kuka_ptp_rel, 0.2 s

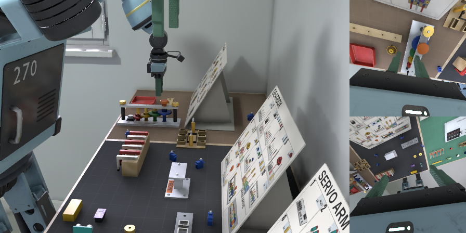R joints 116 14 -69 85 -77 115 -103, 430 -43 478, 0 0 -100, 0 -100 0, 110. L joints 8 115 -52 102 116 -34 -5, 218 635 123, 0 1 -100, 14 -99 -1, 35. Torso joints 499. Base. Camera 650 -871 600, -22 91 -35, 97 24 0

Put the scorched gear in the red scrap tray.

L: PTP_REL {A1 5.26, A2 -1.04, A3 -8.02, A4 -4.32, A5 5.02, A6 0.22, A7 -9.54}
